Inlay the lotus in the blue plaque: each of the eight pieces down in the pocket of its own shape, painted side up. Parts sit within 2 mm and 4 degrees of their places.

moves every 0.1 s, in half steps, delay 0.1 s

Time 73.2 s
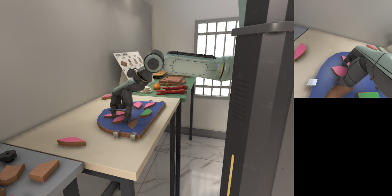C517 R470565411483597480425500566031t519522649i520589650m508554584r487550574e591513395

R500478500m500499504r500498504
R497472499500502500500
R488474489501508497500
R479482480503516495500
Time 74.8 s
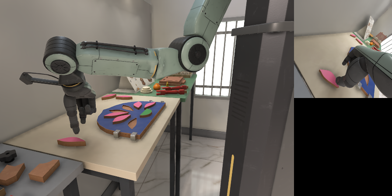C517 R440559382495600500498500600031t519521649i520591650m508552589r487548579e530505382

R470510472500522494500
R482512483499514496500
R493512492497506499500
hold
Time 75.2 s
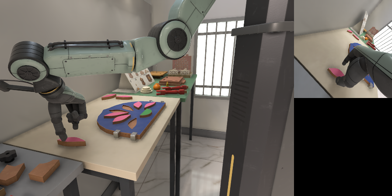C517 R434562377500600501512499599031t519521649i520591650m508552589r487548579e515495376

R500502500
hold
hold
hold
R500512500t500504500i500497500
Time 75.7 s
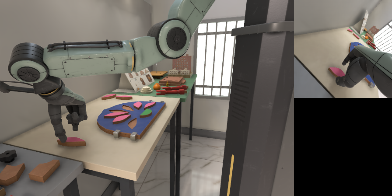C517 R434563376500600500512500599031t519521649i520591650m508552589r487548579e515494376

R500524500500502500500t500506500i500495500
R500526500i500495500
R501522502t500505500i500495500
R501514502t500504500i500495500
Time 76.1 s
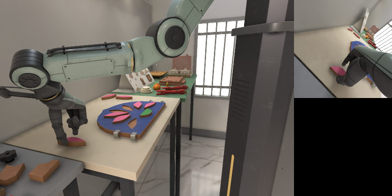C517 R434567376500600500513500599024t519527649i520586650m508552589r487548579e514493375

R500506500t500504500i500495500
Rt500505500i500495500
Rt500505500i501495500
Rt500505500i501495500
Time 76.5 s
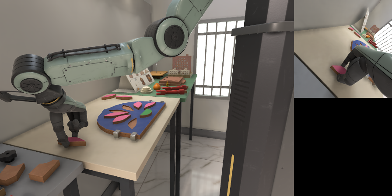C517 R434569376500600500513500599016t519532649i520580650m508552589r487548579e513493375

Rt500502499i500497499
Rt501506498i501494498m500500498r500501498
Rt501510497i501490497m500500496r500500496
hold
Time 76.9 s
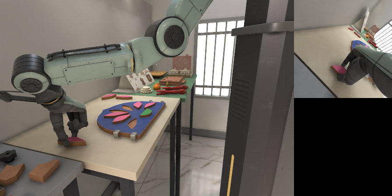C517 R434569376500600500513500599014t520533649i521579650m508553588r487549578e513493375

R500494500t501510498m500500496r500500497
R502486499m500500496r500500497
R502476499m500500496r500500497
R500468500m500500496r500501497
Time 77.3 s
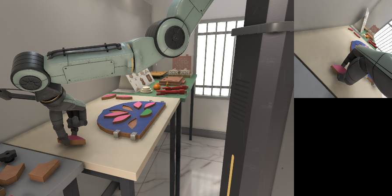C517 R434567376500600500513500599013t520533649i520579650m509553582r487548573e514494375

R500468500m500500496r500501497
R501476502
R501486502m500501497r500501497
hold
